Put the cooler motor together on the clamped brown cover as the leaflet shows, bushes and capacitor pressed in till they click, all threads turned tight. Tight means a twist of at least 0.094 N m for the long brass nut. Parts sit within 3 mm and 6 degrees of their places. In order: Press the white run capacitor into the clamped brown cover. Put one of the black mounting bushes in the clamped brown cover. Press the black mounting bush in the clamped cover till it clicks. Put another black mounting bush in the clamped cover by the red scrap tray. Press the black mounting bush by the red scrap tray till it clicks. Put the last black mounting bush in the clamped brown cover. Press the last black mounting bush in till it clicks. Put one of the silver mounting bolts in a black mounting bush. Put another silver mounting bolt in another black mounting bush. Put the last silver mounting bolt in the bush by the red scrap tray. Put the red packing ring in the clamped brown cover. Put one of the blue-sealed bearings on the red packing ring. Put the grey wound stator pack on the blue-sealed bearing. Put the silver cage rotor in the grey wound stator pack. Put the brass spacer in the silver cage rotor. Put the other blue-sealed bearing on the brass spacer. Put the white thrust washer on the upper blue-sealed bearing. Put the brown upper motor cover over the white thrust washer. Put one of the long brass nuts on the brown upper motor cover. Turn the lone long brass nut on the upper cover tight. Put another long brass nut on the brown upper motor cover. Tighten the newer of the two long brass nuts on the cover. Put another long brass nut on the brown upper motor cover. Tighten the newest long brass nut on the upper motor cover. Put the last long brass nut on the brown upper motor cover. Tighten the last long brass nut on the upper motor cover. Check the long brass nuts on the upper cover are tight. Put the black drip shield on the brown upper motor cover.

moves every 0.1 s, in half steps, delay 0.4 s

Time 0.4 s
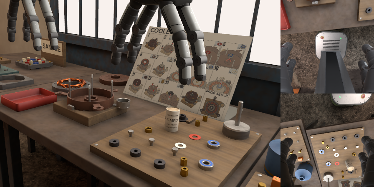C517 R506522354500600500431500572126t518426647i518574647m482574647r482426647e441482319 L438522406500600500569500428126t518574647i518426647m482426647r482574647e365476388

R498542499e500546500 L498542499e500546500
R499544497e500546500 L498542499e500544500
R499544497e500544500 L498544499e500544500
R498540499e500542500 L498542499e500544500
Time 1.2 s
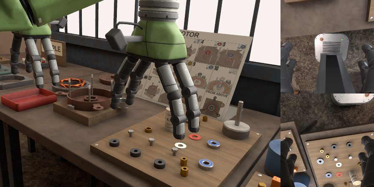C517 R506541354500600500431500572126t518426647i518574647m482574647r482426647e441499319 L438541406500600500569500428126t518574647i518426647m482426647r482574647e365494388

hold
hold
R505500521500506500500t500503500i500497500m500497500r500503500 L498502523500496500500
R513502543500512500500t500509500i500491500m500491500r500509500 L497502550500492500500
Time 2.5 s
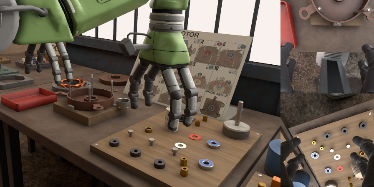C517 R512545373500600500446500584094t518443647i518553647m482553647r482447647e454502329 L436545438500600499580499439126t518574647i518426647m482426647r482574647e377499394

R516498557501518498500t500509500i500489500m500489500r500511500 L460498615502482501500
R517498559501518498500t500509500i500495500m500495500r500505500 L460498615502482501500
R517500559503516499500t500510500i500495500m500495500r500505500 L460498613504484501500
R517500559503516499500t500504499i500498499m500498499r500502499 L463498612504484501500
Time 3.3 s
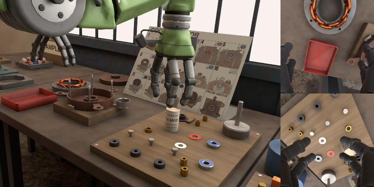C517 R519545397500600499467501595054t518463647i518532647m482532647r482468647e466497344 L424546485500600499592500460126t518574647i518426647m482426647r482574647e388495419

R513498541503514499500 L495496507502498501500
R507498522
hold
R499500497
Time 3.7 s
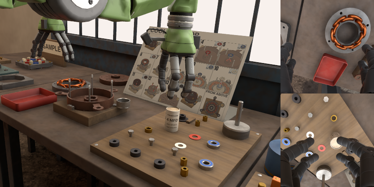C517 R523546411500600499480501598043t518468647i518528646m482528646r482472646e472492354 L418546504500600499595499469126t518574647i518426647m482426647r482574647e389491433

hold
hold
hold
L501498496
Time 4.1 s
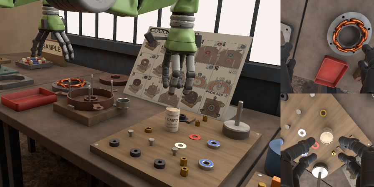C517 R525546417500600499486501599044t518470647i518530647m482530647r482470647e475490358 L417546505500600500595500470126t518574647i518426647m482426647r482574647e389491434

R499498496
hold
hold
hold
R498522495
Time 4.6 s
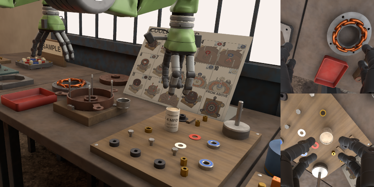C517 R525546417500600500486500599044t518470647i518530647m482530647r482470647e475490358 L417546505500600500595500470126t518574647i518426647m482426647r482574647e389491434

R498546495
R498558495
R499554496
R499550496
R501540498
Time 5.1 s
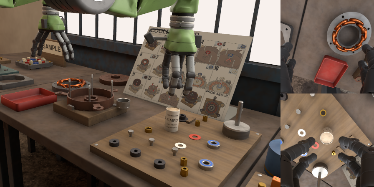C517 R525547417500600500486500599044t518470647i518530647m482530647r482470647e475491358 L417546505500600500595500470126t518574647i518426647m482426647r482574647e389491433

R499522497
hold
hold
hold
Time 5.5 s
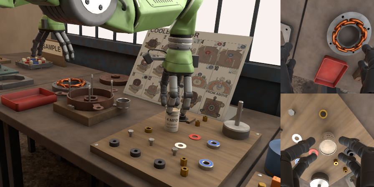C517 R525561416500600499486501599044t518470647i518530647m482530647r482470647e474495358 L417546505500600500595500470126t518574647i518426647m482426647r482574647e389491433

hold
hold
hold
hold
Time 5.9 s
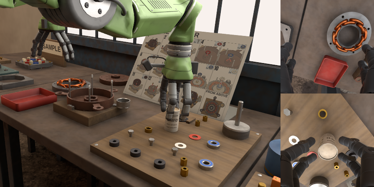C517 R525562416500600500486500599044t518470647i518530647m482530647r482470647e474496357 L417546505500600500595500470126t518574647i518426647m482426647r482574647e389491433

R500498500t500506500i500495500m500495500r500505500
R500500500
R500500500t500506500i500495500m500495500r500505500
Rt500506500i500495500m500495500r500505500
Rt500506500i500495500m500495500r500505500
Rt500506500i500494500m500494500r500506500
Rt500506500i500494500m500494500r500506500
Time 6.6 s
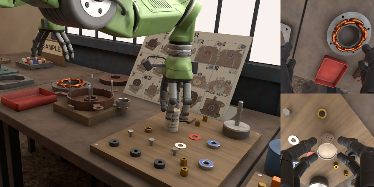C517 R525562416500600500486500599036t518475647i518527647m482527647r482473647e474496358 L417546505500600500595500470126t518574647i518426647m482426647r482574647e389491433

Rt500506500i500494500m500494500r500506500
Rt500501500i500497500m500494500r500506500
Ri500500499m500500499r500506499
Rt500508497i500490497m500491497r500508497
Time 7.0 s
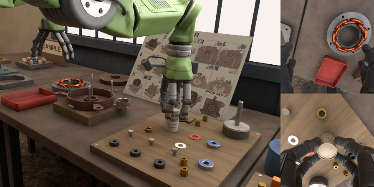C517 R525563417500600500486500599021t518483647i518520647m482520647r482480647e474495358 L417546505500600500595500470126t518574647i518426647m482426647r482574647e389491433

Rt500520492i500474489m500475489r500523489
Rt500525488i500466482m500466482r500530483
R499498497t500523488i500468483m500468483
R499496497m500470484
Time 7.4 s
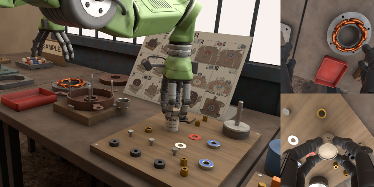C517 R525563417500600500486500599018t518484647i518519647m482518647r482485647e474495358 L417546505500600500595500470126t518574647i518426647m482426647r482574647e389491433

R499486497m500472485
R496474501t498521489r500528485
R482464515502502501500
R464458530500504500500
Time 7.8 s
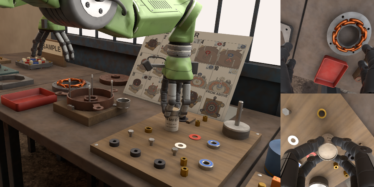C517 R525563416500600500486500599012t520488646i518516646m482514646r482487646e474495358 L417546505500600500595500470126t518574647i518426647m482426647r482574647e389491433

R444458550500504500500
R427464568500504500500
R421472574500506500500
R421476574
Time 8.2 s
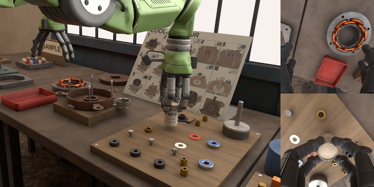C517 R522557419500600500487500599012t520488646i518516646m482513646r482487645e473493359 L417546505500600500595500470126t518574647i518426647m482426647r482574647e389491433

R422478570501504503500t498522488i501466481m501470483r501530483
R428478566501506503500t498521489i501468483m501471485r501528485
R444480552t498524487i501465480m501468482r501531482
R460486535502502501500t498526485i501461476m501465478r501535478
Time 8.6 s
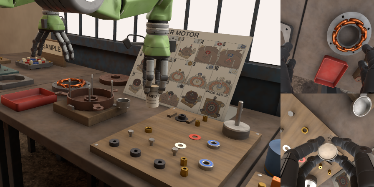C517 R509551432501600500490500600012t520488646i518516646m482513646r482487645e469489365 L417546505500600500595500470126t518574647i518426647m482426647r482574647e389491433

R480492514t498529483i501458473m501461475r501538475
Rt498524487i501465480m501468481r501532482
R499498496t498520489i501469483m501472484r501528485
Ri501469483m501472485r501528485
